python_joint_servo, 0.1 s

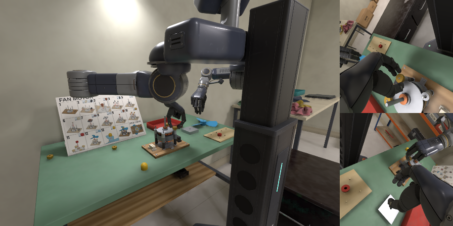R joints 73 96 -91 112 130 -76 -76, 319 -194 151, 0 0 -100, -34 94 0, 40, tips 15 19 124, 24 74 125, 6 74 125, -10 41 66, -21 39 59. L joints 37 90 -92 119 107 -62 -43, 282 29 120, 10 7 -99, 49 86 11, 24, tips 15 -26 124, 24 -65 125, 7 -65 125, -10 -42 57, -22 -41 52. Torso joints 527. Base. Camera -312 503 388, 78 -58 -26, -60 -80 -2
right.servo_j([1.266, 1.668, -1.589, 1.959, 2.276, -1.322, -1.325])
right.gripper.move(0.040)
right.move_thumb(0.015, 0.019, 0.124)
right.move_index(0.024, 0.074, 0.125)
right.move_middle(0.006, 0.074, 0.125)
right.move_ring(-0.010, 0.041, 0.066)
right.move_little(-0.021, 0.039, 0.059)
left.servo_j([0.642, 1.573, -1.609, 2.083, 1.865, -1.090, -0.754])
left.gripper.move(0.024)
left.move_thumb(0.015, -0.026, 0.124)
left.move_index(0.024, -0.065, 0.125)
left.move_middle(0.007, -0.065, 0.125)
left.move_ring(-0.010, -0.042, 0.057)
left.move_little(-0.022, -0.041, 0.052)
torso.move(0.527)
base.move(0.000, 0.000, 0.000)

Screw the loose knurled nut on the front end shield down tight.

right.servo_j([1.265, 1.668, -1.589, 1.958, 2.276, -1.322, -1.325])
right.gripper.move(0.039)
right.move_ring(-0.010, 0.041, 0.065)
right.move_little(-0.021, 0.039, 0.060)
left.servo_j([0.701, 1.643, -1.646, 2.217, 1.639, -0.929, -0.228])
left.move_thumb(0.015, -0.027, 0.124)
left.move_index(0.024, -0.066, 0.125)
left.move_middle(0.007, -0.067, 0.126)
left.move_ring(-0.010, -0.041, 0.062)
left.move_little(-0.022, -0.040, 0.055)
